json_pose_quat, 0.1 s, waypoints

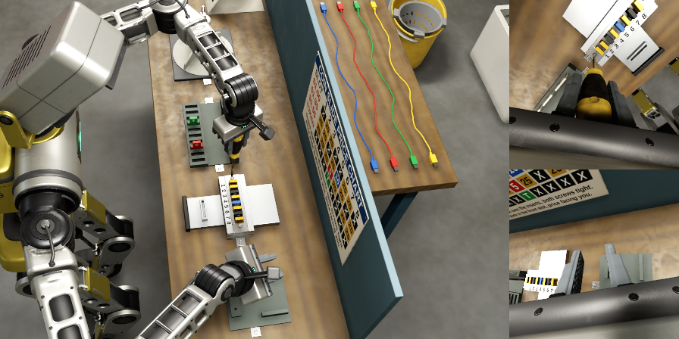R 484 -277 1018, 68 33 -65, 21 -94 -25, 30. L 454 46 1022, 0 0 -100, -90 -44 0, 33. Base. Camera 269 -711 2166, 16 51 -85, 98 -18 8
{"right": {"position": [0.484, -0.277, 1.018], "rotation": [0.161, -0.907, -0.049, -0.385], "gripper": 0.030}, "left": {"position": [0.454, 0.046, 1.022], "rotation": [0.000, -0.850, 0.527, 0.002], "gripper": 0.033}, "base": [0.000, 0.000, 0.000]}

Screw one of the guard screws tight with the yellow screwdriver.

{"right": {"position": [0.484, -0.276, 1.018], "rotation": [0.162, -0.907, -0.054, -0.385]}, "left": {"rotation": [0.000, -0.981, 0.195, 0.002], "gripper": 0.000}, "base": [0.000, 0.000, -0.001]}
